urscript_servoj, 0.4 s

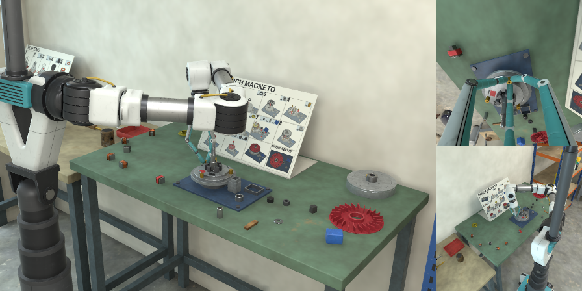R joints 84 63 -79 106 -97 107 -86, 447 -332 68, -12 -19 -97, 60 -80 8, 7, tips 0 -10 199, 9 4 200, -7 6 200. Torso joints 320. Base. Camera -921 -1222 791, 79 49 -38, 53 -85 1
servoj([1.4735, 1.1082, -1.3706, 1.8428, -1.6920, 1.8683, -1.4961])
rq_move(245)
set_thumb([0.000, -0.010, 0.199])
set_index([0.009, 0.004, 0.200])
set_middle([-0.007, 0.006, 0.200])
set_torso([0.320])
set_base([0.000, 0.000, 0.0000])

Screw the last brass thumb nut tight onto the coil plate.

servoj([1.4353, 1.1070, -1.3213, 1.8416, -1.7028, 1.8844, -0.4220])
rq_move(255)
set_thumb([0.000, 0.001, 0.195])
set_index([-0.007, -0.003, 0.193])
set_middle([0.005, -0.005, 0.194])
set_base([0.000, 0.000, 0.0001])
